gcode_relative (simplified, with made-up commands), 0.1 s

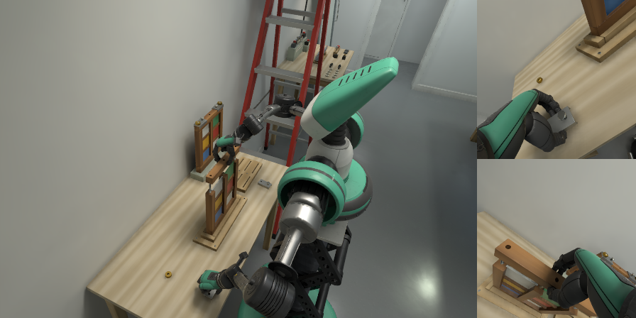R 403 4 363, 0 5 -100, 100 3 0, 25, tips 15 27 124, 24 66 125, 7 66 125, -10 42 57, -22 41 51. L 271 342 14, 0 0 -100, -100 2 0, 32, tips 14 -22 124, 23 -68 125, 6 -69 124, -10 -43 56, -22 -41 51. Base. Camera -33 886 1158, 30 -72 -62, -90 -43 5

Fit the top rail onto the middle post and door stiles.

T1 G91 G1 X0.0 Y1.8 Z-2.0 A-0.5 B0.0 C0.0 S9.7
T2 G91 G1 X0.0 Y0.0 Z0.0 A0.0 B0.0 C0.0 S16.9
